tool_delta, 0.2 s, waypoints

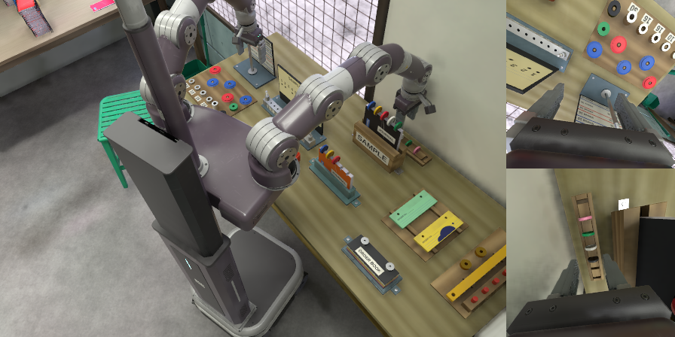R 396 1116 965, 2 100 2, -81 3 -59, 46. L -121 1051 1287, 0 100 0, -80 0 61, 94. Base. Camera 1239, -9 81 58, 99 11 0

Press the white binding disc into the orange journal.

R500502535500500500500 L500500500 B500500500
